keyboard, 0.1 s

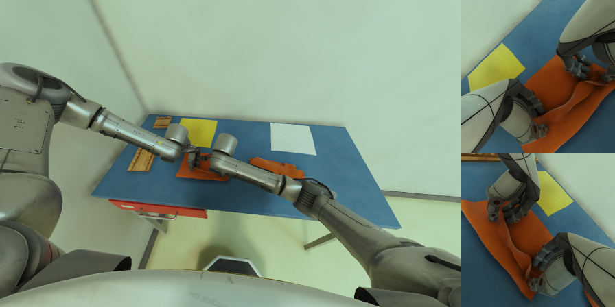R -41 640 415, 7 95 -30, -18 31 93, 24, tips 15 31 134, 25 71 135, 7 71 135, -11 71 132. L -184 637 444, -10 93 -37, -25 -38 -89, 22, tips 16 -32 134, 25 -70 136, 6 -70 135, -11 -70 131. Base. Head 6 50. Camera 796, 0 77 64, 100 0 0

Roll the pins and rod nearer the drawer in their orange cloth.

R> r5 w1 L> r6 w3 z2 thumb 0 2 1 index 0 -1 0
